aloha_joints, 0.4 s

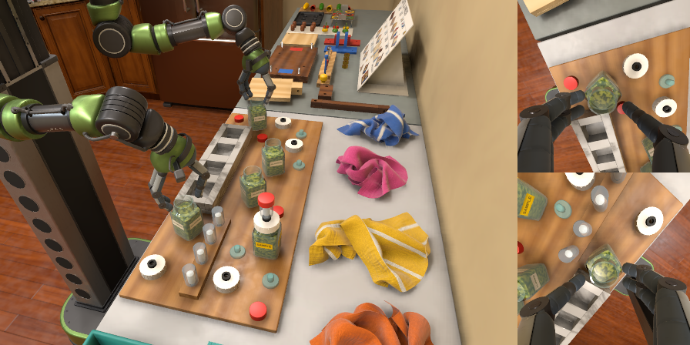R joints -2 -15 113 25 -66 139, 417 -165 122, 0 0 -100, -77 -64 0, 52, tips 0 -35 146, 12 34 147, -12 34 147. L joints 23 -7 106 28 -70 134, 457 327 123, 0 0 -100, 94 -34 0, 52, tips 0 35 145, 12 -34 146, -12 -34 146. Torso joints 825. Base. Camera 740 -679 650, -21 75 -63, 97 25 -3
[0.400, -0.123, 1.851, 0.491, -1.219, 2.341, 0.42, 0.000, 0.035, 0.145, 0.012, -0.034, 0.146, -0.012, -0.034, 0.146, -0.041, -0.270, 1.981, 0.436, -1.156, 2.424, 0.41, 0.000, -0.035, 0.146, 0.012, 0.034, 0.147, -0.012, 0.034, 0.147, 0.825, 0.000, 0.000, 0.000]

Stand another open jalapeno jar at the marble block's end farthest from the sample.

[0.396, -0.126, 1.808, 0.489, -1.175, 2.320, 0.30, 0.000, 0.027, 0.145, 0.012, -0.027, 0.146, -0.012, -0.028, 0.146, -0.043, -0.272, 1.937, 0.444, -1.113, 2.403, 0.28, 0.000, -0.026, 0.146, 0.012, 0.026, 0.147, -0.012, 0.026, 0.147, 0.825, 0.000, 0.000, 0.000]
